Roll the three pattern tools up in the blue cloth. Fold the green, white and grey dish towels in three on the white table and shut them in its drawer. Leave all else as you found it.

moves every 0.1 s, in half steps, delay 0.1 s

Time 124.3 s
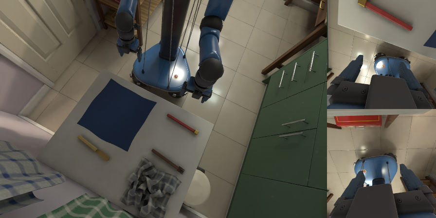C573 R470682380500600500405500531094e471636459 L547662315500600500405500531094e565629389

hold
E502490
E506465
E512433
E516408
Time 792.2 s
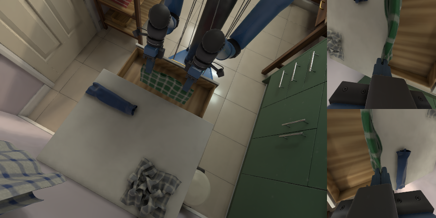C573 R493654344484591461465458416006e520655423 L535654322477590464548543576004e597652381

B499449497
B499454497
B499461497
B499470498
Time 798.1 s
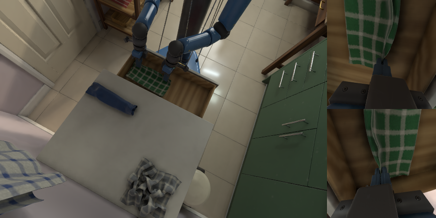C573 R478707384492597479463478410006e501658473 L521707361488598481552522583004e595659415

R505504506502500499500 L503506505
L502502504
L501500502
hold
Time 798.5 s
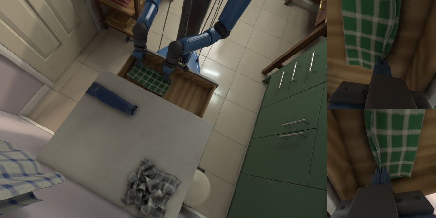C573 R479708385492598480463479409006e501658474 L521708362489598483552521583004e595659415

hold
R499498503502498499506 L500498500500500500505
R499498503503498501507 L501498502500500500509
R501498502 L501498502
R503498501502500499514 L501496502502500499515
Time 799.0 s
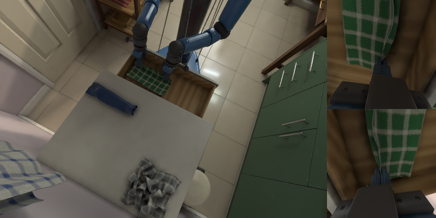C573 R479708385492598481464480409006e501658474 L521708363489598483552521583005e595659415

R501496502 L499496503
R501496502502500499505 L499496503502498499505
R502494504 L502496504
R502492504 L502492504
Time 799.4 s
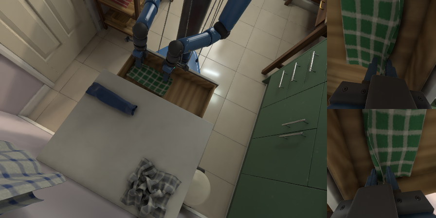C573 R479707385493598482464481409025e501658473 L521707363490598484551519584025e595659415

R503486505 L503484505
R504478507500500500504 L503478505500500500505
R503476505 L505476504
R500474504500500500504 L505474504500500500503
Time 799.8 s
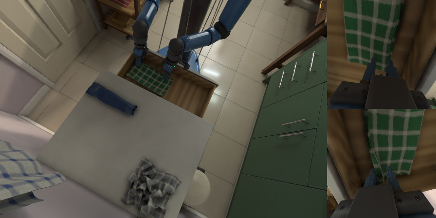C573 R480704387493598482464481409029e501658474 L522704364490598484551519584030e595659415

R495464503496500502500 L506464499496500502500
R487452500493500504503 L506452490493500504504
R480442497489500505500 L510442484489500505500
R474434493487500505504 L511436478488500506503
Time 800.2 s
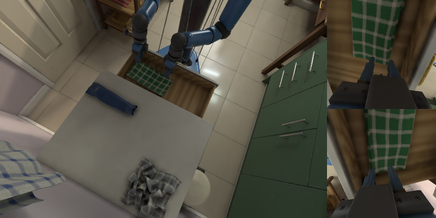C573 R479696387492598480464478409036e502658475 L523696364488598481551522583037e596659416

R471432492487500505500 L513432477487500509500
R476438492488500506500 L511438478488500508500
R487462496 L507462487493500504500
R495488498496500502500 L502488495
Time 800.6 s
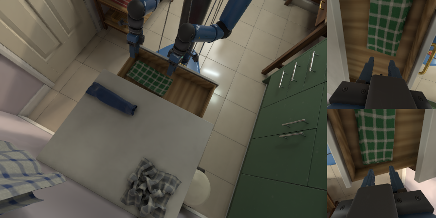C573 R473682386488595470465467412040e502658473 L526682359482594472549533580040e597659416

hold
hold
R497484486496500500503 L494484488496506502503
R493464470492498502506 L488464472492512506506
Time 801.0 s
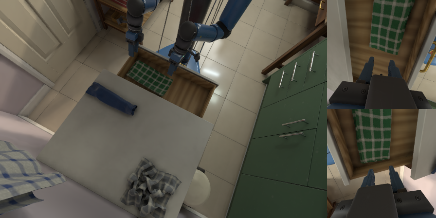C573 R472680385487594468466466413040e502658473 L526680358482594471549534580040e596659416

R488446455488496504500 L482444455489516510500
R483432441483494506503 L476432445486520512510
R481426433481494507500 L473426439484522513500
R480428431481496507503 L473428438484520513503
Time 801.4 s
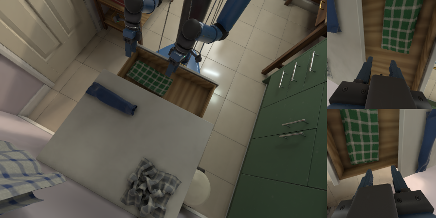C573 R470669376485590459469457415049e499659464 L522669349472590466556544570050e591659412

R479432428477496507500 L470430432480512515500
R477436424472498507503 L467434427478504518503
R475440421471500508500 L466440425477498521500
R473442417470500511503 L465442423475494522503
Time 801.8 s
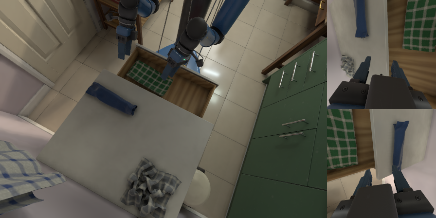C573 R465654360482581444474441423055e495658451 L515653334459580457556559557056e583657403

R472444415468500512500 L464444422476494524500
R472448415467500510503 L464448422476494524500
R472452420467500510500 L465450423475494522500
R474454423467500510503 L466454425473494523505
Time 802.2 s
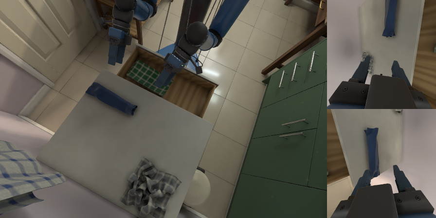C573 R459641341476564427480423439061e492655442 L507641317448563442543577547059e578655396

R477458429468500512500 L470458432473494523500
R479462432466500513500 L472462436473496523500
R480464434465500511500 L471464439473496523500
R478466435467500510504 L472466440473496523504
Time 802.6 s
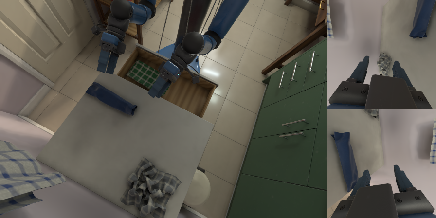C573 R453632324471542414487409460064e490654437 L500631301442542430527591531064e576654392

R478466435467500510500 L472466440472498524500
R479466437465500511500 L472466440472498524500
R480466438465500511500 L473466439473496523500
R481468440468500512500 L473466444473496523500
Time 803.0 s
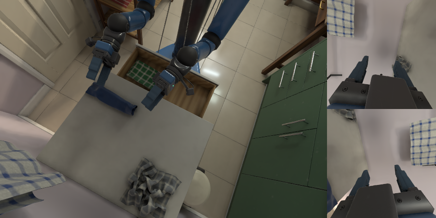C573 R448624309469516406495401485068e489652432 L494623287439516423510599512068e574652388

R482468444468500512500 L474468448472498521500
R484468447467500510503 L475470452472498521503
R486470451467500510500 L479470455472498521500
R484470452467500510500 L479468455472500521500
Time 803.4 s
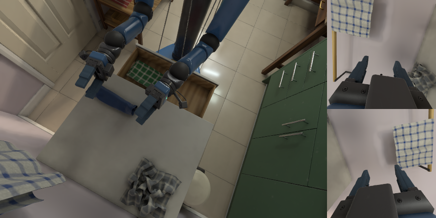C573 R444617297469490406503400510068e486648424 L488616275440489421494599491068e569648381

R485470454467500510500 L482468455474498520500
R486470455470500511500 L483470457474498520500
R486470455470500511500 L481470458474500520500
R486468455469500509500 L481468458474500520500
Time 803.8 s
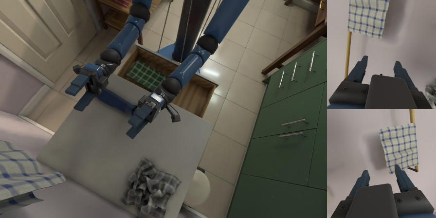C573 R441610286471465411511406533068e483641413 L484609265445464425479593471071e564642372

R487474462472500507500 L484472465477498516500
R491482473480500506500 L489480474483498511500
R495490487490500503500 L495490487490498507500
R501494497496500502500 L498494496
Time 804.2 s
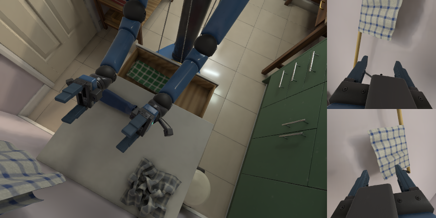C573 R438605277474446420516416552071e478628400 L480604256451445432468584456071e556630361

R501498502 L499498503
hold
hold
hold
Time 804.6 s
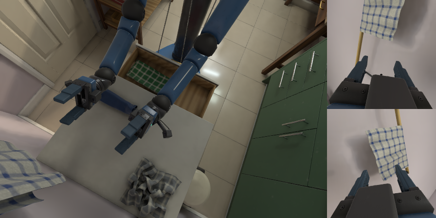C573 R438604277474444421517417553071e478626399 L480603256452444433467583454071e555628360

B500497500
B500487500
B500471500
B500459500
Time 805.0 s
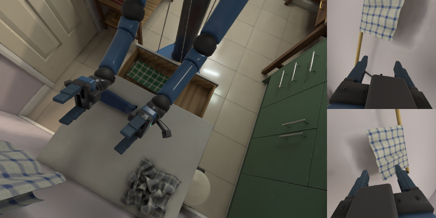C573 R437604277474444421517417553071e476626400 L480603256452444433467583454071e553628361

B500456499
B501464499
B501478500
B501495501
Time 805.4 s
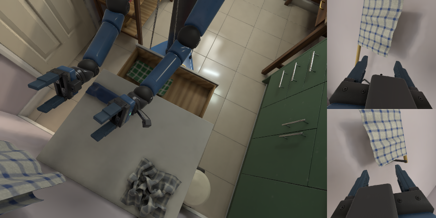C573 R418604287473444421517417553071e460626408 L460603266451444433468583454071e537628369

B505503501
B512504500
B518501500
B522499499
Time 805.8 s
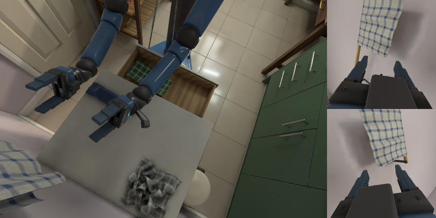C573 R420603284475444421517417553071e458626406 L462603263452443433467582454071e535628367

B525498499
B526499500
B525500501
B522500501
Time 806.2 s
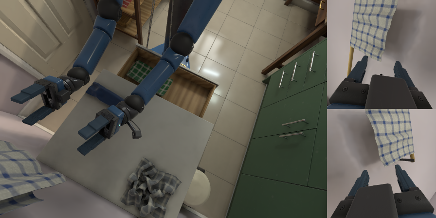C573 R412604275474444421517417553071e453626397 L454603254451444433468583454071e530628358

B518500500
B512500500
B506500500
hold
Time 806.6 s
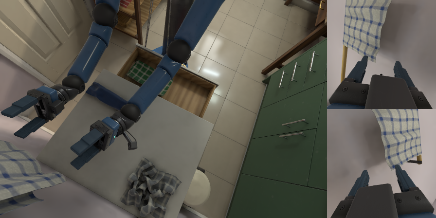C573 R409604267474445421517417553071e449626389 L451604246452444433467583454071e526628350

hold
hold
hold
hold
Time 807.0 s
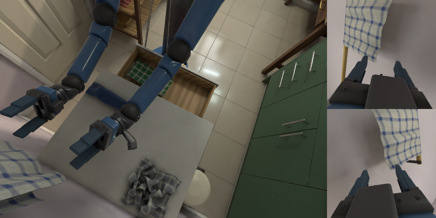C573 R409604267474444421517417553071e449626389 L452603247452444433467583454071e526628350

R497494495 L497494495
R496482493 L496484493
R495472491 L496476488
R494470488 L494472485
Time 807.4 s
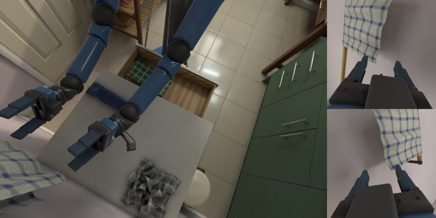C573 R408602266474444421517417553071e449625388 L451602245452444433467583454071e526627349

R492466484 L492470484
R491466482 L492472484
R494466483 L493468486
R495466487 L494470488
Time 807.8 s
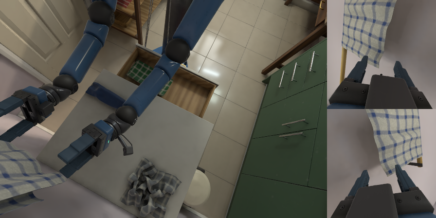C573 R407595263474444421517417553071e447621385 L449595242452444433467583454071e524622346

R496470493 L495472491
R497474495 L497476495502500499500
R498476496 L498476496
R499478498 L499476498
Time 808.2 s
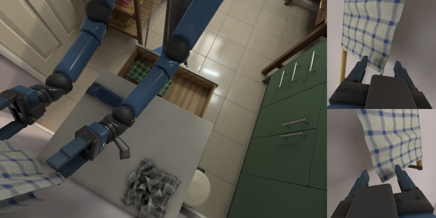C573 R406589260474444421517417553071e446617382 L448590239452444433467583455071e523619344

R499482498 L499480498
R500486500 L499488498
R500492500 L500494500
hold
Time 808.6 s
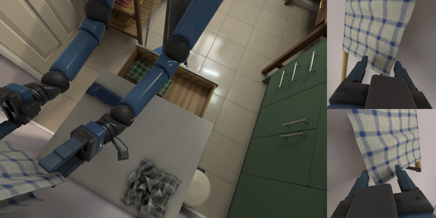C573 R405585260474444421517417553071e446616382 L448586239452444432468583455071e522618344

hold
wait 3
R501500502 L501500502
R502500504
hold
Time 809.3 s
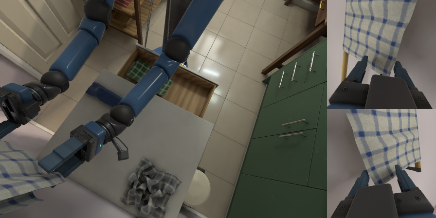C573 R405585260474444421517417553071e446616382 L448585239452444432468583455071e522618344

L501498502
hold
hold
R502500504500500500494 L502498504500500500494
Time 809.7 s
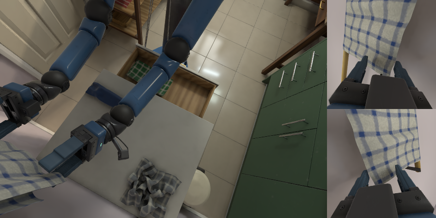C573 R406585260474444421517417553071e446617382 L448586239452444432468583455071e523619344

R503500505500500500488 L503500505500500500488
R503500505 L503502505
R505500504498502501488 L503500505498500501483
R505502506 L505500506
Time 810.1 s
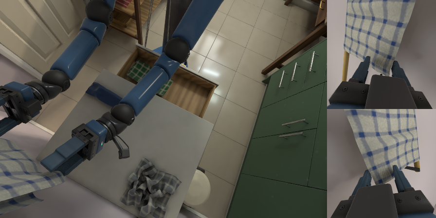C573 R406585261474444421517417553054e446618383 L448586240452444432468583455054e523620345

R504502507501500502493 L505502506500500500494
R503500505 L503502505
R501500506500500500496 L503500505500500500495
R504500507 L504500507
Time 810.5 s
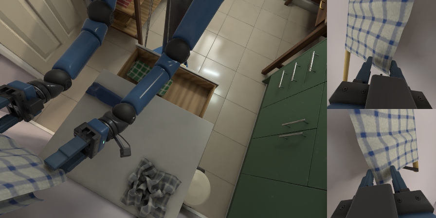C573 R407585262474444421518417553043e447620384 L449586241452444433467583455043e524622346

R503500505500500500494 L503500505500500500494
R505502504 L503502505
R503502505500500500493 L503502505500500500493
L502502504
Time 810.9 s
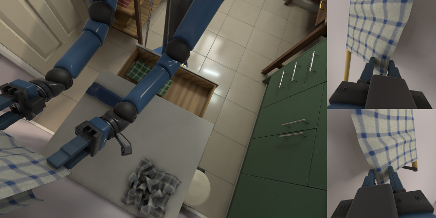C573 R408586263474444421518417553031e448622385 L450587242452444433467583455031e524623347

R502500504498500501494 L502500504498500501494
R502502504 L502502504
R502504504500500500494 L501504502500500500494
L501502502
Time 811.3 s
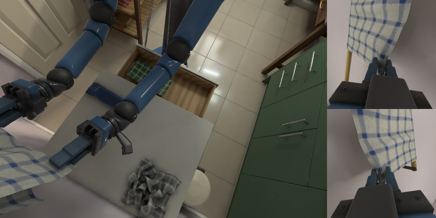C573 R408586264474444422518417553018e448622386 L450587243452444433467583454018e525624347

R502502504500500500494 L502500504500500500494
R502502504 L502502504
R502502504500500500496 L502502504500500500495
R502502504 L502502504
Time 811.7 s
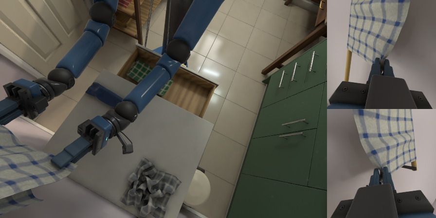C573 R408587264474444421518417553010e448623386 L450588243452444433467583454010e525625348

R501502502500500500495 L502502504500500500495
R501502502500500500495 L502502504500500500495
R502502504 L502502504
hold
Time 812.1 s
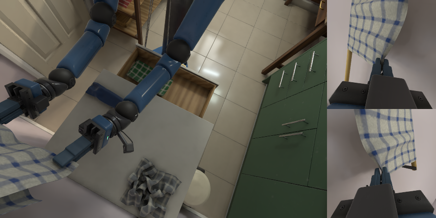C573 R408588265474444421518417553008e448624387 L451589244452444433467583454009e525626348

hold
hold
hold
L500500500
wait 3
R505494509502500499500 L505494509502500499500
R507490519505500497500 L509488518505500497500
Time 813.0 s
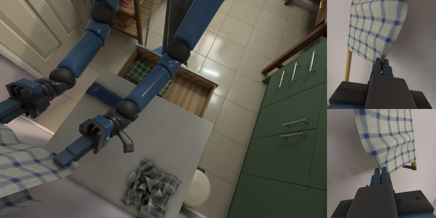C573 R408588265474444421518417553008e448624387 L451589244452444433467583454009e525626348

R514484531509500495500 L516480530508500494500
R518478540512498496500 L519476537510502493500
R519478542512498496500 L521474541510502493500
R517478543512498496500 L523474540510500493500
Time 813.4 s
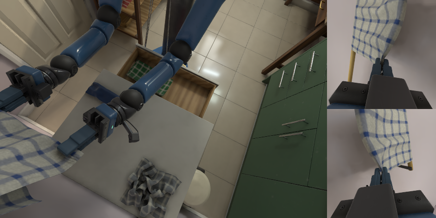C573 R412584272473451417515413547008e451632394 L454585251449451430471587460009e529633354

R522476543513498495500 L523476540512500492500
R520474544515500494500 L522474543513502491500
R521472545516500496500 L523472544515502490500
R522470547518498495500 L524470546514502488500
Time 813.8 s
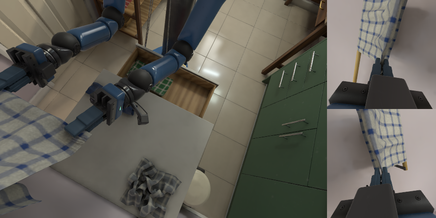C573 R415580280472460413512408538008e453639400 L459580259446460426476592468009e533639360

R524470546517498494500 L524470546514502488500
R524470546517498494500 L524470546515502490500
R522474547520498494500 L525472544515500490500
R522474547520498494500 L525474544514500488500
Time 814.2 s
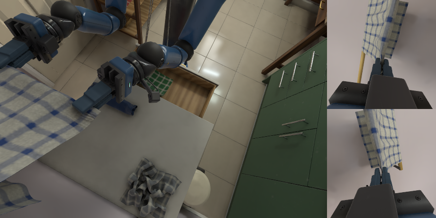C573 R421572293472475407507403524007e455641403 L465572271442475423485597480009e534641363

R524474546518500495500 L524474546516502487500
R525474548518500495500 L525474548516502487500
R523476549520498494500 L527476549516502487500
R524478551521498494500 L526480552518502486500
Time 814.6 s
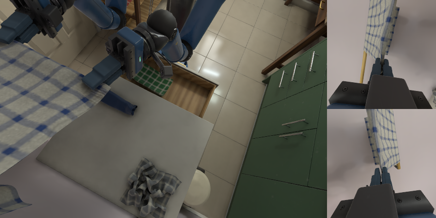C573 R427567303472490405502400510007e455640402 L470567281439490421494600492009e533640362

R525482553521498494500 L526482552518502486500
R525484553522498495500 L526484552518502486500
R526484552522496495500 L526484552518502486500
R526484552521496494500 L528484551518502486500
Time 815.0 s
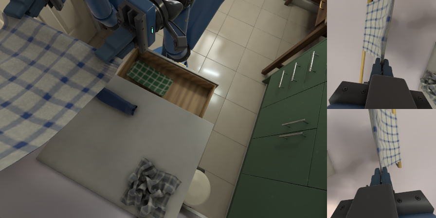C573 R432563315474507404498400493007e454636397 L476563293438507422504600505009e529636358

R525484553521498494500 L528484551518502486500
R525486553521498494500 L527486549517502485500
R520488544518498495500 L523488540516502487500
R513490529513500498500 L516490530512502492500
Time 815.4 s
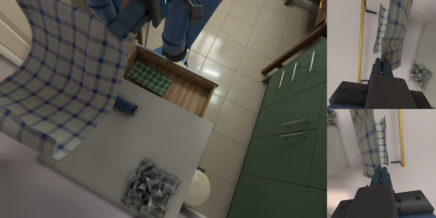C573 R438560327477523405494403478007e453627388 L482560304438523425515597517009e523627353

R506494515508500498500 L507494514
L503498501501500497500
L501500497
hold
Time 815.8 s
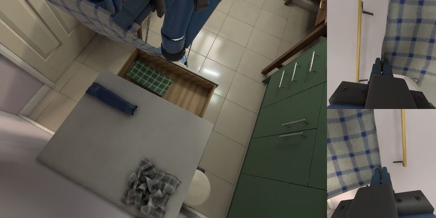C573 R440559330477528407493404473007e453623384 L484559307438527427518596521009e520623350

hold
hold
hold
hold
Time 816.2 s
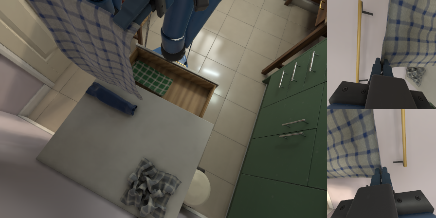C573 R440559330477528407493404473007e453623384 L484559307438527427518596521009e520623350

B499500500
B491501500
B477503500
B463505500
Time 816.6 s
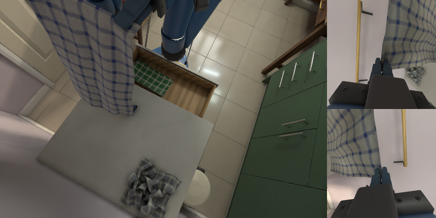C573 R440560330478528407493404473007e454623386 L484560308438528427518596521009e521623351

B456505499
B459505499
B472503500
B490502500
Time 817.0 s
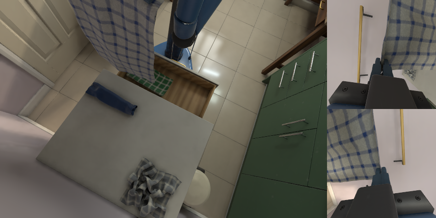C573 R452558349477527406493404474003e463623400 L497558326438526426517596520009e530623365

R486512478 B502506500
B504517500
B502528500
B500539500
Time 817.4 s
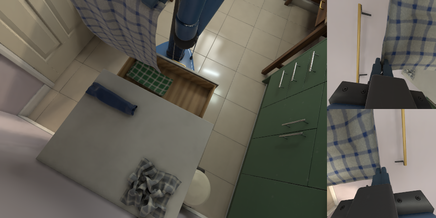C573 R453560344477528407492404473003e468623401 L497560321438528427519596521009e535623366

B498547500
B498553500
B499556500
B500557500
